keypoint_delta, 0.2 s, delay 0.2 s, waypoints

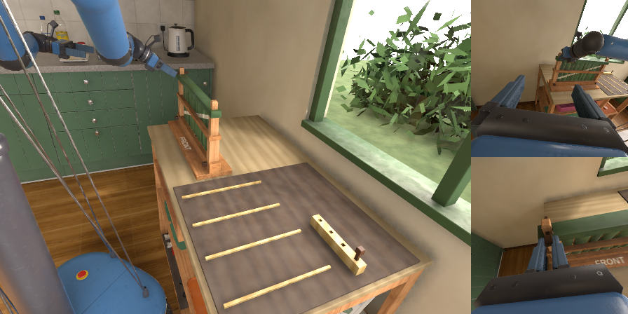R -259 324 1236, 75 57 33, 40 0 -92, 15. L -646 270 1278, 98 14 10, 11 0 -99, 94. Base. Camera 589, 4 52 86, 100 -7 0

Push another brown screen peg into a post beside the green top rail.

R499499500495501512505501489 L500500500 B500500500
